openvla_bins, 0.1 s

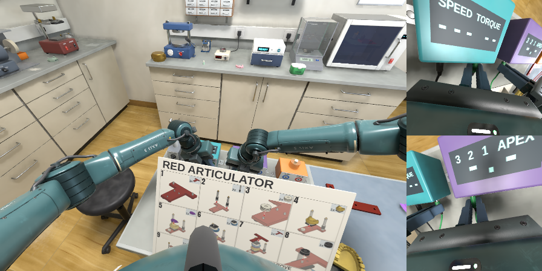R 122 135 643, -13 56 82, 96 27 -3, 11. L 25 120 661, 47 65 59, 86 -20 -47, 11. Base. Head 0 42. Camera 576, 0 -74 -67

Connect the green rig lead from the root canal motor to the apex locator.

128 127 129 128 128 128 0 128 127 129 128 128 128 0 128 128 128 128 128
